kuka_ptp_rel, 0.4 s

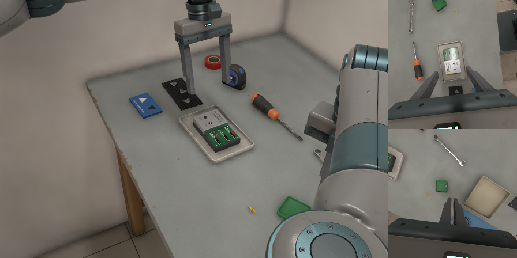R joints 94 11 -90 52 -88 93 -159, 776 -88 142, 0 0 -100, 35 -94 0, 8. L joints 97 37 -98 59 109 -84 -70, 761 313 143, 0 -23 -97, -100 2 0, 90. Torso joints 626. Camera 321 -373 713, 37 65 -66, 87 -50 0

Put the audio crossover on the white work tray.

R: PTP_REL {A1 0.01, A2 0.03, A3 0.00, A4 0.08, A5 0.00, A6 0.00, A7 0.04}
R: GRIP(8.8)
L: PTP_REL {A1 0.02, A2 0.01, A3 0.09, A4 0.00, A5 -0.05, A6 -0.09, A7 0.02}
